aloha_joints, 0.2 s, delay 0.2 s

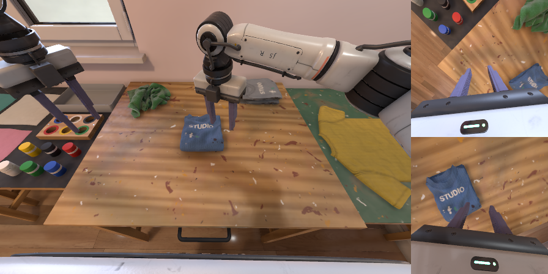R joints 93 11 -86 78 -94 101 97, 502 -50 951, 5 -15 -99, -50 -86 10, 59. L joints 95 63 -75 103 97 -108 -82, 433 336 1020, 0 0 -100, 84 -55 0, 49. Torso joints 341. Base. Camera 147 1 1305, 63 1 -77, 1 -100 0
[1.654, 1.101, -1.312, 1.795, 1.690, -1.887, -1.430, 0.38, 1.616, 0.194, -1.504, 1.370, -1.642, 1.771, 1.685, 0.46, 0.341, 0.000, 0.000, 0.000]

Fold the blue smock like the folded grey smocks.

[1.679, 1.170, -1.327, 1.847, 1.719, -1.895, -1.539, 0.38, 1.634, 0.086, -1.560, 1.288, -1.621, 1.784, 1.993, 0.46, 0.343, 0.000, 0.000, 0.000]
